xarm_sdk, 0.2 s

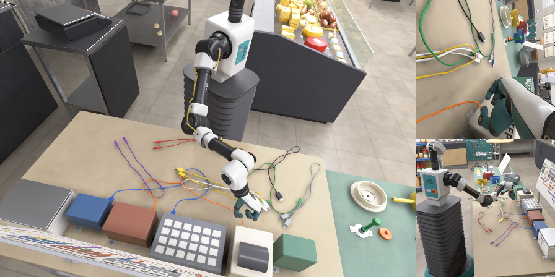R 545 -535 64, 19 -48 -86, 73 66 -20, 6, tips 17 32 107, 18 63 107, 6 43 74, -10 40 66, -21 39 59. Base. Camera 619 -914 910, -40 52 -75, 75 66 7
arm.set_servo_cartesian([544.5, -535.0, 64.4, -166.6, 27.9, 138.5])
arm.set_gripper_position(57)
arm.move_thumb(17.3, 31.6, 106.8)
arm.move_index(18.1, 62.6, 107.4)
arm.move_middle(6.2, 43.3, 73.8)
arm.move_ring(-9.8, 40.3, 65.6)
arm.move_little(-21.4, 39.2, 58.6)
base.move(0.0, 0.0, 0.0)

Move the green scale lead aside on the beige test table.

arm.set_servo_cartesian([533.8, -512.3, 75.3, -169.5, 27.7, 145.9])
arm.set_gripper_position(60)
arm.move_thumb(17.3, 31.9, 106.5)
arm.move_index(18.1, 62.1, 107.3)
arm.move_middle(6.2, 43.4, 74.1)
arm.move_ring(-9.8, 40.3, 65.9)
arm.move_little(-21.3, 39.3, 59.4)
base.move(0.1, -0.2, 0.0)
